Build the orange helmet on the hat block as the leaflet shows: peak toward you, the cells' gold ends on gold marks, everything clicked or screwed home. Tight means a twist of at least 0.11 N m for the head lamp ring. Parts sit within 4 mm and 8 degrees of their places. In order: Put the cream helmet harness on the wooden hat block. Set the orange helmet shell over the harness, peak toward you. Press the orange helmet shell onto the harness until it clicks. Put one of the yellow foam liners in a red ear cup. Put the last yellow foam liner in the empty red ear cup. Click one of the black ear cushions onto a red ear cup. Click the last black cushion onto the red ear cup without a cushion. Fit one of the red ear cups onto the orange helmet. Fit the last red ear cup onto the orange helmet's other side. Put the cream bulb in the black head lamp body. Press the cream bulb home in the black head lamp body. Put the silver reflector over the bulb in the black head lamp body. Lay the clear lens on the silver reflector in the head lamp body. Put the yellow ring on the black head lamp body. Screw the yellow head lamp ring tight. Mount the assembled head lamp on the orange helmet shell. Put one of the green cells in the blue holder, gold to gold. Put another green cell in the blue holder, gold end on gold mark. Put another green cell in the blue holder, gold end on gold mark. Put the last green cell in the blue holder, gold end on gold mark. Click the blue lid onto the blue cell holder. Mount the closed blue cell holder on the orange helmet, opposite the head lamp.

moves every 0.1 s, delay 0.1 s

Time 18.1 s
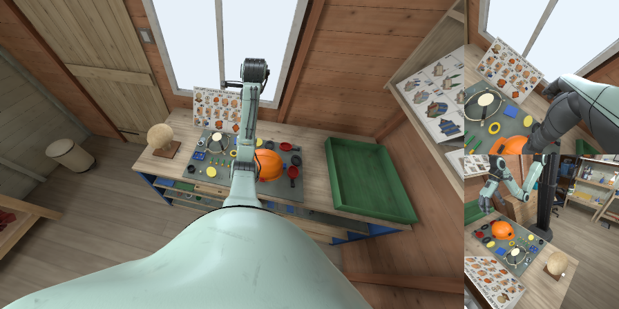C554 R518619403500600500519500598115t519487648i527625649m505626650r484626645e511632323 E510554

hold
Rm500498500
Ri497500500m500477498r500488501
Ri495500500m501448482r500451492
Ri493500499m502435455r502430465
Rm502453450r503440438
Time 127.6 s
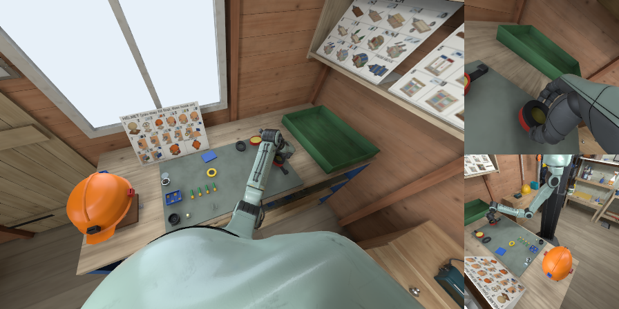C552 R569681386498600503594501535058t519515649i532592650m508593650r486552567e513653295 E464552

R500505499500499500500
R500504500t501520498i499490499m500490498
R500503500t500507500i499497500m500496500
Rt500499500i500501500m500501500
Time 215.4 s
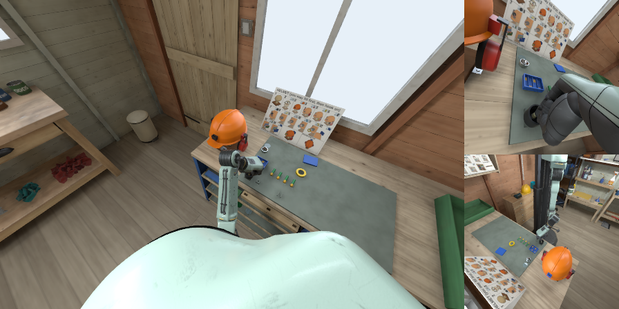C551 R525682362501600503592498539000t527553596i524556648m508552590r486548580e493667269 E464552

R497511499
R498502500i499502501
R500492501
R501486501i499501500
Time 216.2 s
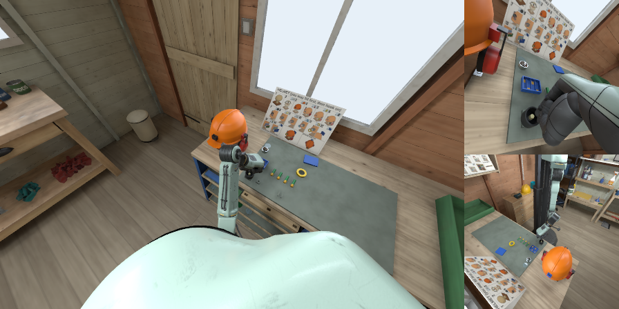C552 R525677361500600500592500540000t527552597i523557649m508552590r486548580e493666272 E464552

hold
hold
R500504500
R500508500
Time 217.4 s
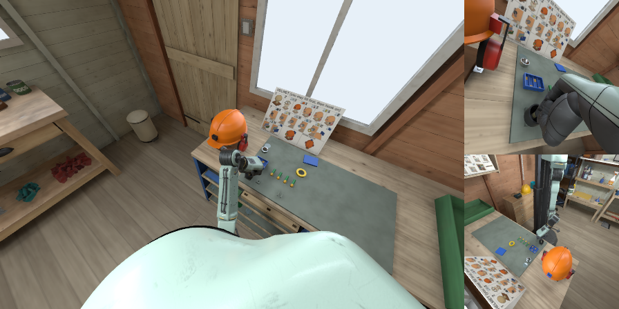C551 R525683361500600502592499539000t527552597i524556648m508552590r486548580e493667269 E464552

R497521498
R496522498i499504501
R495523498
hold
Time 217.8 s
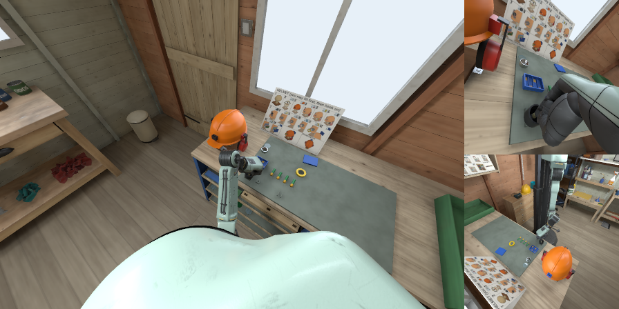C551 R525683362501600503592498539000t527552597i524555648m508552590r486548580e493667269 E464552

Ri499505502
hold
hold
R497518498i499505502
R499512499
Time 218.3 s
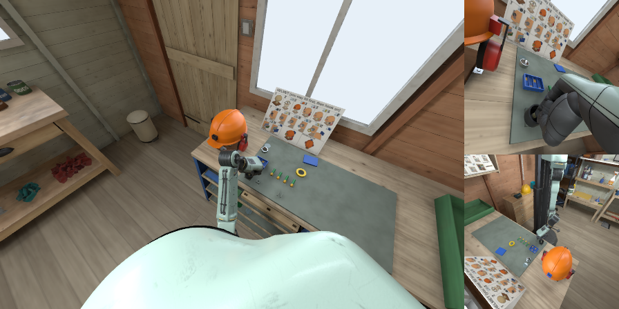C551 R525682362501600504592498539000t527552597i523556648m508552590r486548580e493667269 E464552

R500503500i499505501
R500493500i499504501
R501486500
R501484500i500497499
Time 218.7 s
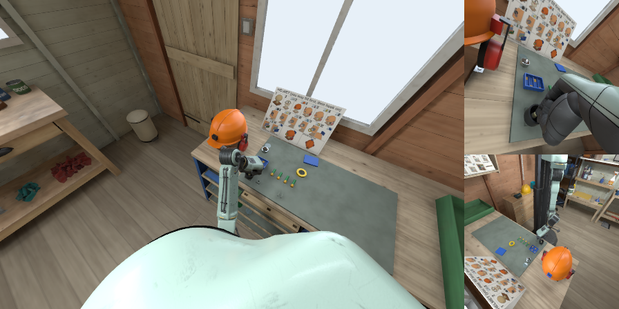C552 R525681360500600500592500540000t527553596i523560649m508552590r486548580e493666269 E464552

R500491500i501496499
Ri501496499
hold
Ri499500500
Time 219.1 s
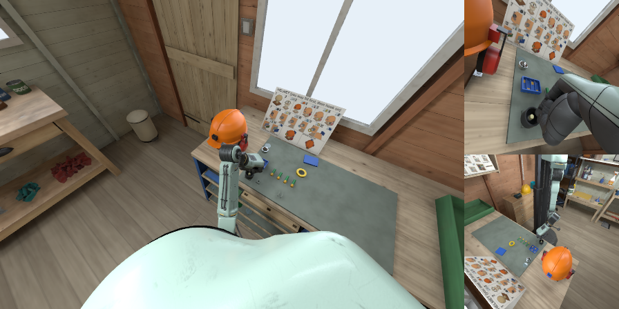C552 R525677361500600500592500540000t527553596i523557649m508552590r486548580e493666272 E464552

Ri500501500
Ri500501500
hold
hold
Rt500501502i499504501
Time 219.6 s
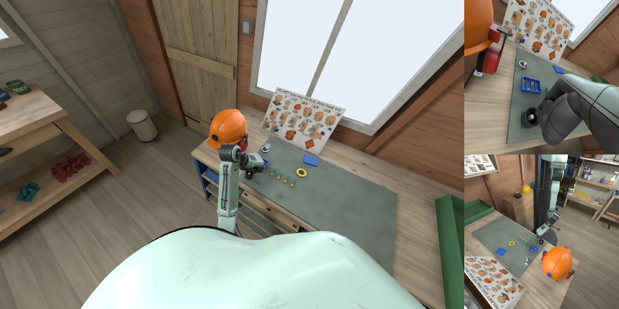C552 R525677361500600500592500540000t527553596i523558649m508552590r486548580e493666272 E464552

Rt499498521i498520505
Rt496478545i496544504
Rt493451549i497552501
Rt494439530i499547495
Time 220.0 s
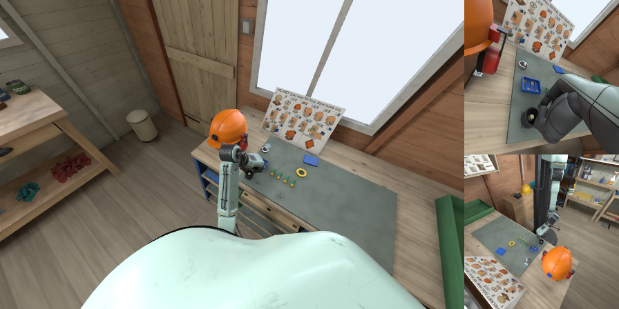C552 R525677361500600500592500540008t525544630i520588654m508552590r486548580e493666272 E464552

Rt497457508
Rt499479498
Rt499492498
hold
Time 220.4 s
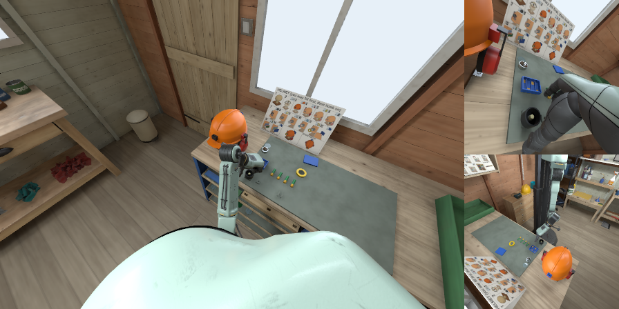C552 R525677361500600500592500540080t520490648i520625648m508552590r486548580e493666272 E464552

R501500501t500506500i500496501
R502500503500499500500t500510501i499493502
R504499507500497500500t500511500i499490501
R507497512501495500500t500510500i500490500
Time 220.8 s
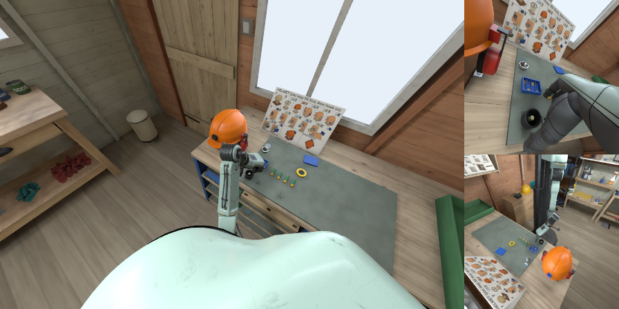C552 R525677362500600500591500541071t520496649i519620650m508552590r486548580e494665273 E464552

R510497516501493500500t500510500i500490500
R512497519501492501500t500510500i500490500
R513496521502491501500t500510496i500490498
R514496522502491500500t500511489i500489492
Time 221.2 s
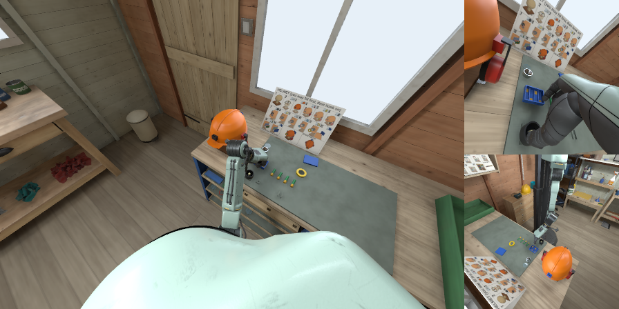C552 R530675369499600501586501551052t520508649i519606650m508552590r486548580e496664277 E464552

R514496522502491500500t501510484i501490487
R513497521501491501500t501506487i502491483
R513497521501491501500t502505490i501496492
R514497522502491501500t501505495i501496494
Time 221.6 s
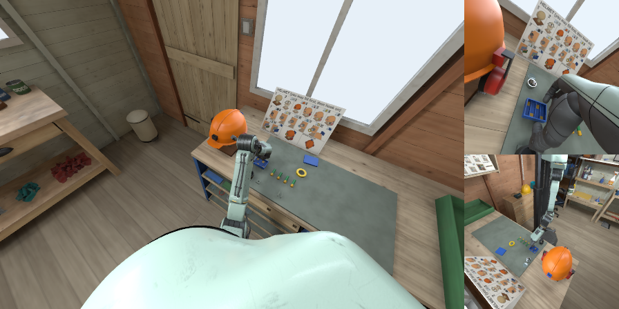C552 R536674379497600502578501562033t521520633i521591634m508552590r486548580e500661283 E464552

R514497522502492501500t501505497i500500501
R513498522502492501500t500505498i500497500m500500497r500501497
R513499522502491501500t500499500i500498499m500501500r500501500
R514499522502491501500t499497503i500499499m500501500r500500501
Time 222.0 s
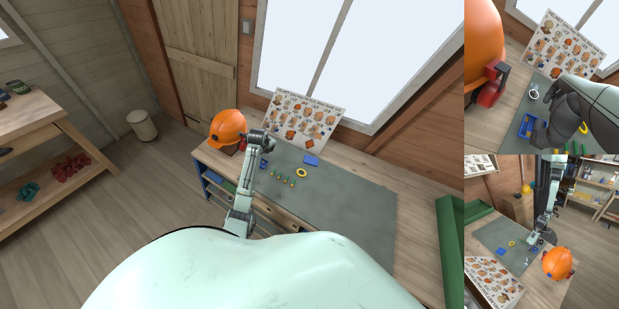C552 R543673389495600503569501572026t522526628i521589633m508552588r486549578e505658289 E464552

R514499522502491501500t500501500i501497497m500500498r500500498
R513500522502491501500t500500499i500500499m500499501r500499501
R513502521502491501500t500501498i500499498m500499500r500499500
R513504521501491500500t501499500i500501500m500500502r500500502
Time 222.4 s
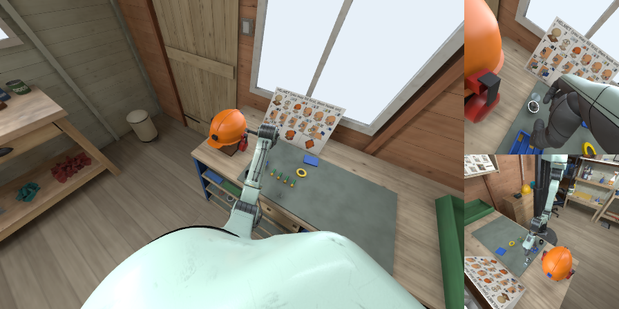C552 R549673399493600504558501582025t522526629i522587630m508552589r487548579e511653296 E464552

R512507519501492500500
R510511516502493501500
R508513512502494501500
R504513507501496501500
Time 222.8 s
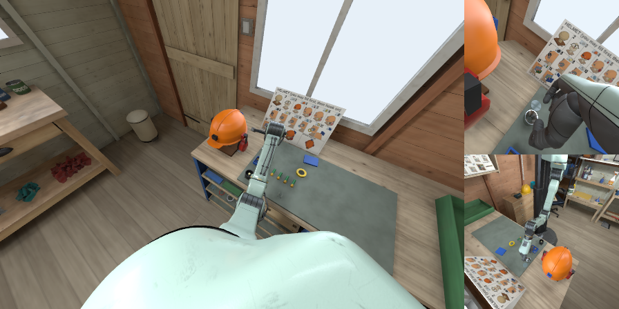C552 R554677407491600504548500588026t522525629i522588630m508553590r486549580e516648301 E464552

R502510504501498500500
R501507501
R500504500
R499502499500500500500
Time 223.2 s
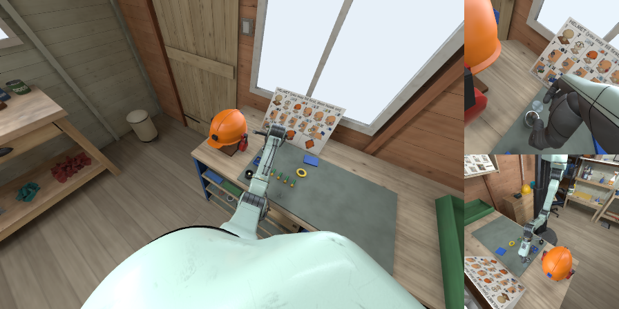C552 R555680408491599505545500589027t523525629i522588630m508553590r486549580e517647301 E464552

hold
hold
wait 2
R500505500
R499512500
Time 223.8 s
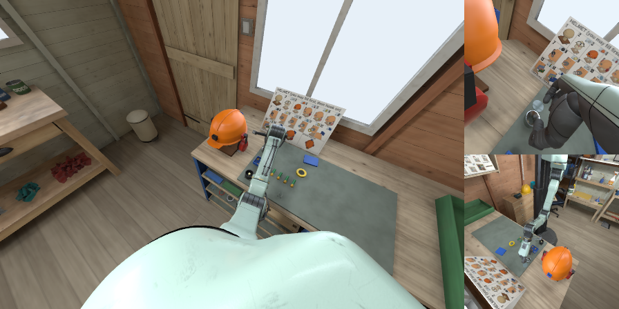C552 R555681408491599505545500589027t523525629i522588630m508553590r486549580e517647301 E464552

R499518501
R499520501
R499517500
R500511499
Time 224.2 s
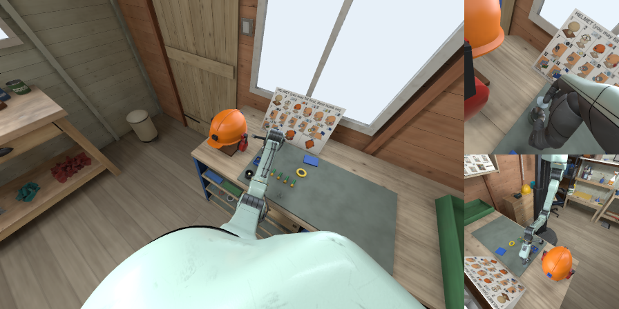C552 R554689409491599504545500589027t523525629i522588630m508553590r486549580e517648300 E464552

R500507499
R500504500
hold
R500500500
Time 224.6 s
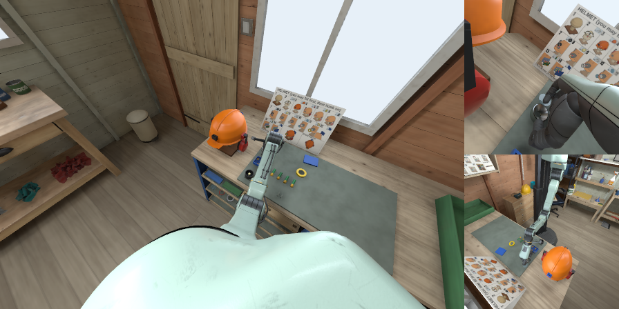C552 R555692409491599504545500589027t523525629i522588630m508553590r486549580e516649299 E464552

Rt500502500i500498500
Rt500505500i501495500
R500500500
Rt500504500i501495500
Ri500495500
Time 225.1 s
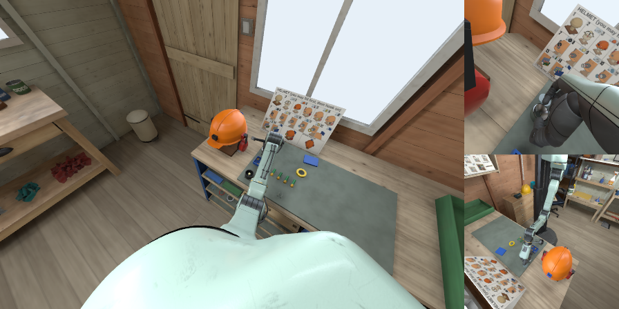C552 R555692409491599505545500589020t523529629i523583630m508553590r486549580e516649299 E464552

Rt500502500
R500500500500500501500t500499499i500499499m500500499r500500499
Rt500502498i501498498m500500496r500500496
R500501500500500500500
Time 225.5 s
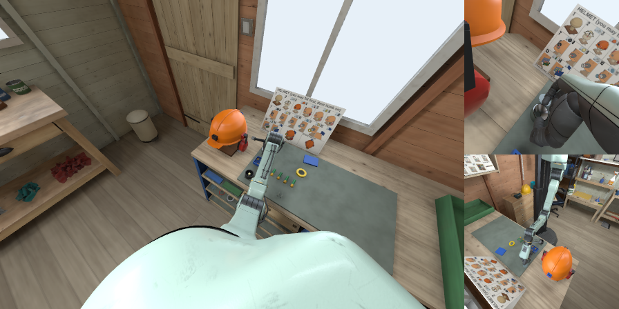C552 R555692409490599505545500589019t522529629i523581630m508553589r486549579e516649299 E464552

Rt500504499i500496500m500500496r500500496
Rm500500496r500500497
Rm500500496r500500497
Ri501496499m500500496r500501497
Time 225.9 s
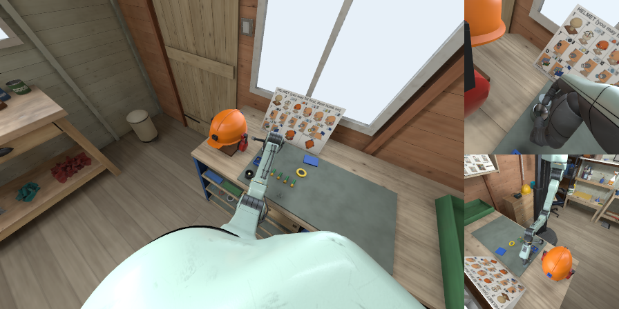C552 R555692409491599505545500589019t523530629i523581631m508553583r486549574e516649299 E464552

R500500500
R499497500m500500497r500501497
R499493499500499500500
R497484495500497500500
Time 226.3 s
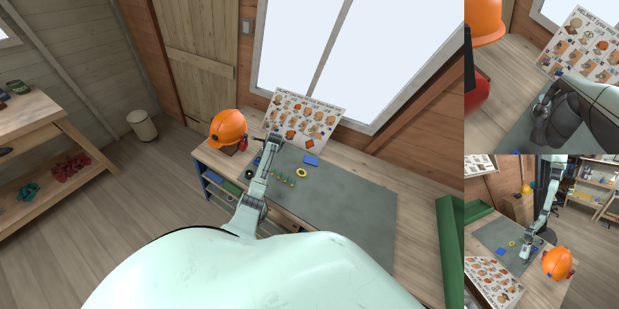C552 R554691409490599505545500590019t523530629i523581631m508553580r486550571e516649299 E464552

R494477489500494500500
R488473480500490500500
R482472471500486500500
R477476462499483500500
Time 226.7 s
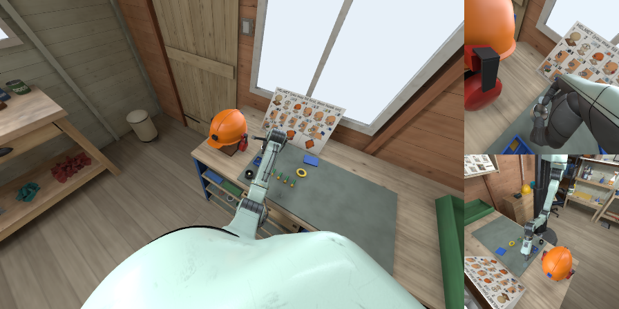C552 R550681402491599504534499594018t523530629i523581631m508553579r486550570e516651296 E464552

R474481456499482501500
R472487453499481501500i500495498m500501499r500501499
R471491452498481501500
R471498454498481501500
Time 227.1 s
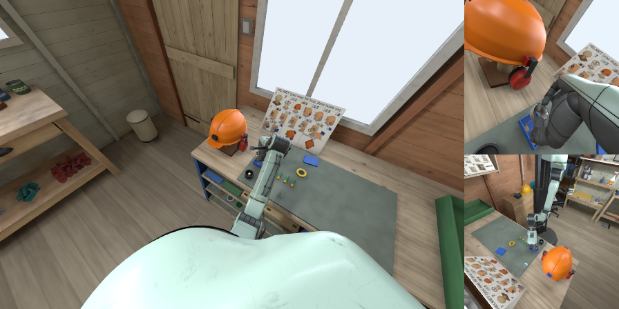C552 R538673383491600502507499600019t523530629i523581631m508553578r486550569e513658286 E464552

R473504456499481501500
R478510463499484501500
R483514473498488501500
R489514484498492501500
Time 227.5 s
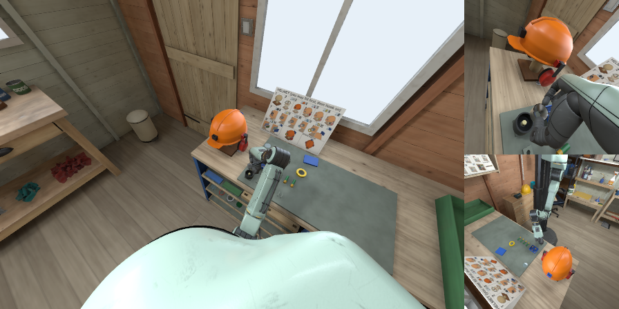C552 R527675365491600499482499598019t523530629i523581631m508554578r486551569e508664274 E464552

R495510493499496501500
R499505498
R500502499
hold
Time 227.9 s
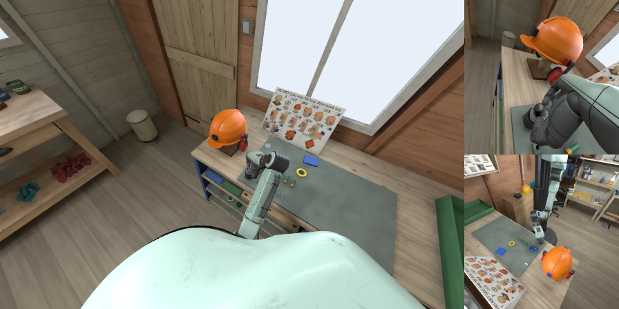C552 R525679362490599498477500597019t523530629i523581631m508554578r486551569e506665270 E464552

hold
hold
R500501500499500502500
R500502500499500504500
R501503500499500505500
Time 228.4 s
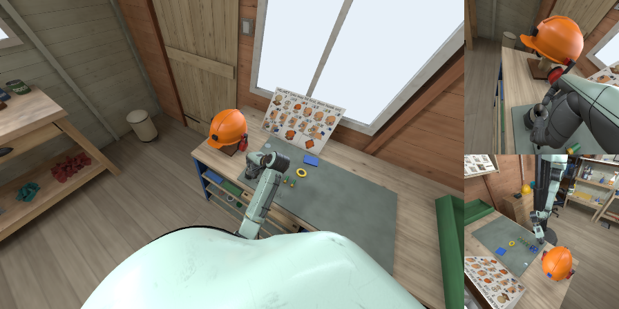C552 R525679362488599497477500597019t523530629i523581631m508554578r486551569e507665270 E464552

R501504499498500505500
R500504499
R500504500500500501500
hold
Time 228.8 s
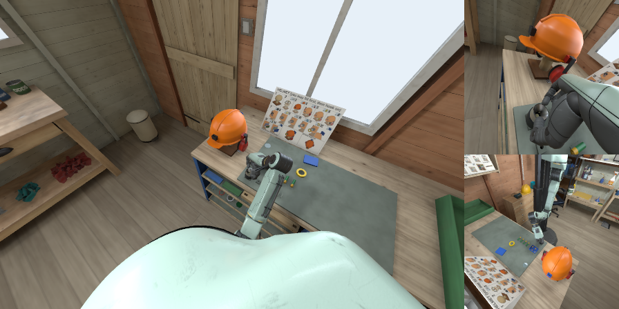C552 R525681362482598495477501597019t523530629i523581631m508554578r486551569e508665270 E464552

R502500500
R502500501
R502500501
R501501500
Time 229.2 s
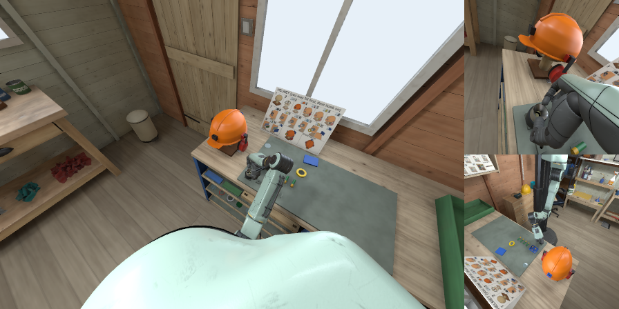C552 R525682362482598495477500597019t523530629i523581631m508554578r486551569e508665270 E464552

R500502500
R500502500
R500502500500500499500
hold
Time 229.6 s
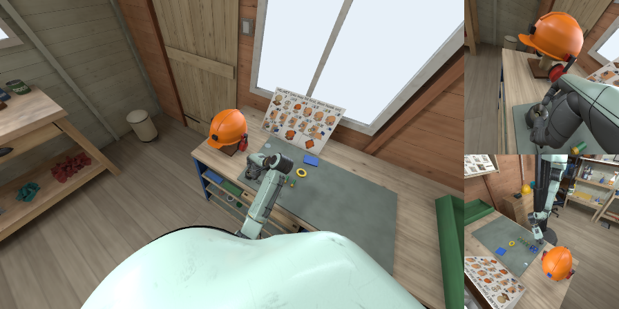C552 R526682362482598495477500597019t523530629i523581631m508554578r486551569e508665270 E464552

hold
hold
hold
hold
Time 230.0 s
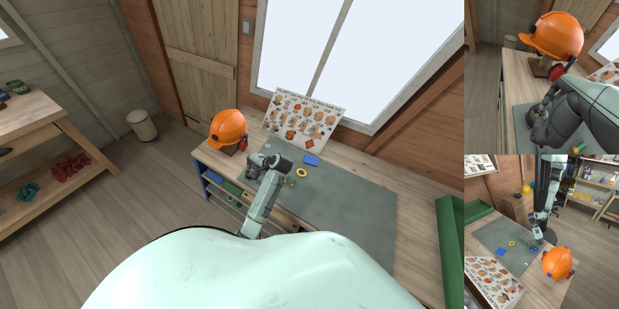C552 R526683362483598495477501597019t523530629i523581631m508554578r486551569e508665270 E464552

R498501499501500496500
R497502499502499492500
R497504499502499494500t499502499i501495498
R499505500
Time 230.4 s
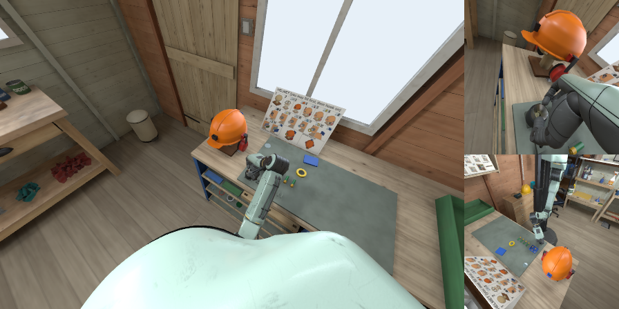C552 R525683362490599497476501597019t523530629i523581631m508554578r486551569e506665269 E464552

R500504500
R500504500i501496498
R500503500t500501500i500499500
Rt500499500i500501500
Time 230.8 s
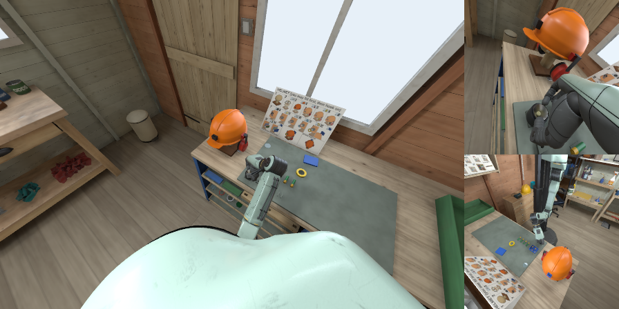C552 R525685362491600497476500597019t522530629i523581631m508554578r486551569e505666267 E464552

hold
Rt500498500i500502500
Rt500496500i499505500m500499505r500499504
Rt500494500i499507500m500499508r500499506
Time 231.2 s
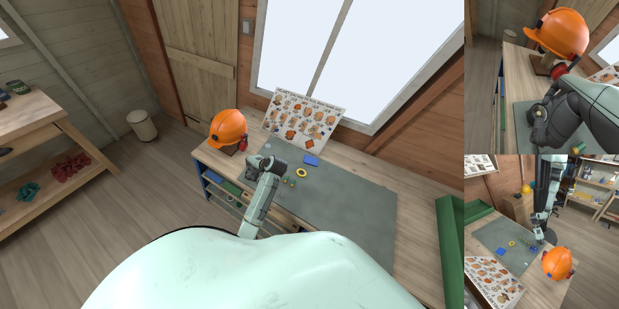C552 R525685362491600497476500597021t522528629i523583631m508554578r486551569e505666267 E464552

Rt500496499m500499509r500499507
Rm500500506r500499506
Rm500500504r500499505
hold
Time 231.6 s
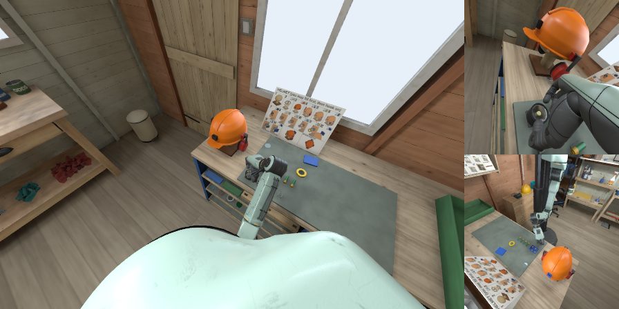C552 R525685362491600497476500597029t522523628i522589631m508552588r487549577e505666267 E464552

hold
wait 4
R500496501500501500500
R502491503500502500500
R507485510500504500500
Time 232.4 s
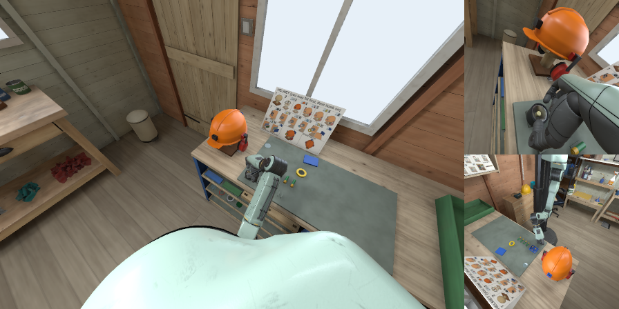C552 R525685362490600497477500597029t522523628i522589631m508552589r487549579e505666268 E464552

R512480520500508500500t500501500i500499499
R519479532500512500500i500499500
R526482542500515500500t500504500i501497499m500500497r500500497
R530488549500516500500t500501500i500499500m500500501r500500501
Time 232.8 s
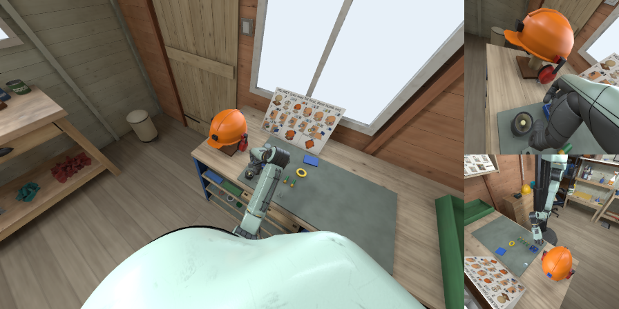C552 R531677371490599498489500599028t522524628i522589630m508552589r487549579e510662276 E464552

R532493553501517500500m500500501r500500501
R533498554501518499500
R533502553501518499500t500499500
R530506550502517499500
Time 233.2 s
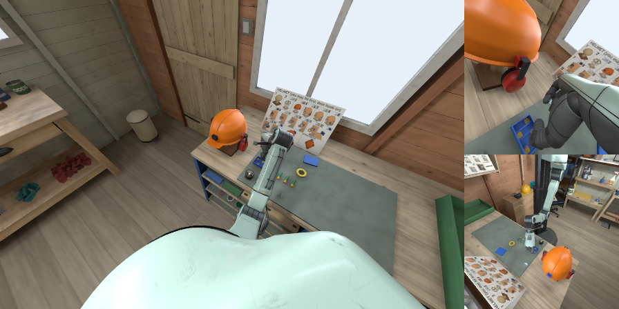C552 R545674393489599500514502599026t522525628i522587630m508552589r487549580e517653293 E464552

R527511545502516499500
R523515538502514498500
R518518530502512498500
R512518519501508499500
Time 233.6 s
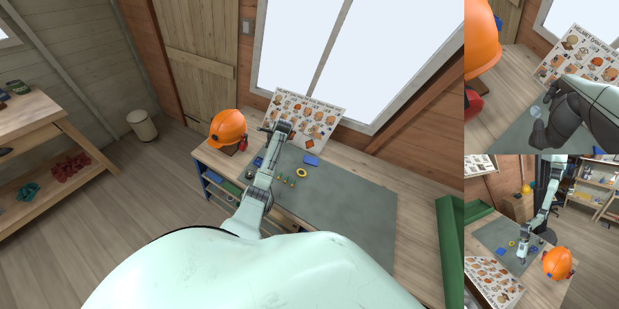C552 R558678413489599503537502593026t522525628i522588630m508552590r487549580e521641306 E464552

R506514509501505499500
R502508503
R500504500
hold
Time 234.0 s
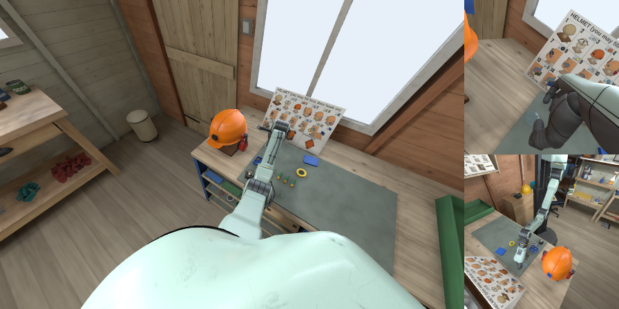C552 R562684419490599504545501589026t522525628i522588630m508552590r487549580e522638310 E464552

R499501500
hold
hold
hold
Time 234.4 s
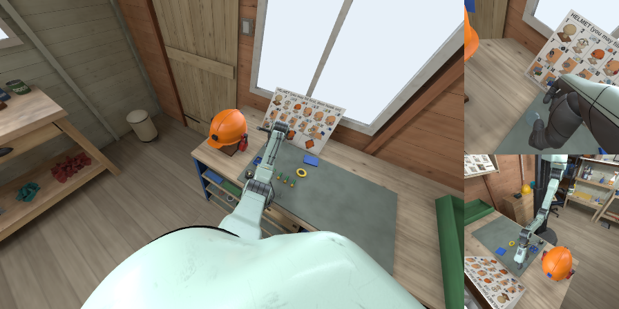C552 R562684419491599505545500589026t522525628i522588630m508552590r487549580e522638310 E464552

R500505500
R500512500
R499518500
R499520501
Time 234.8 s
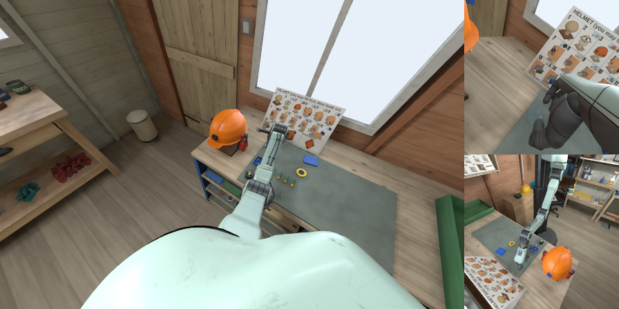C552 R562688419490599504545500589026t522525628i522588630m508552590r487549580e522638310 E464552

R499517501
R500511500
R500506500
R500504499
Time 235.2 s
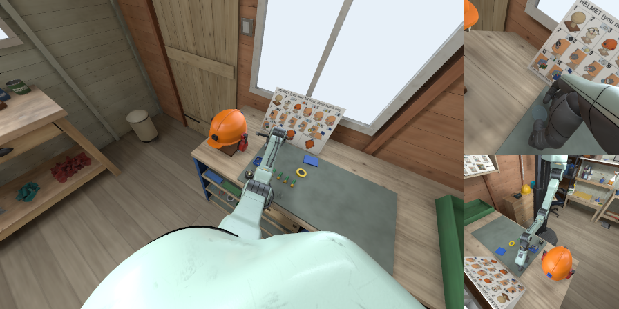C552 R561695419490599504545500589026t522525628i522588630m508552590r487549580e522639309 E464552

hold
R500500500
Rt500501500i500498500
R500500500t500505500i501495500
hold
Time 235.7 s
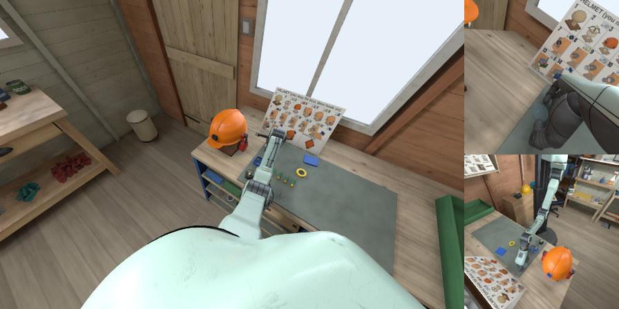C552 R561695419491599505545500589025t522525628i522587630m508552590r487549580e522639309 E464552

Ri501495500
R500500500t500502500i500496500
Rt500502500
Rt500499500i500499499m500500499r500500499
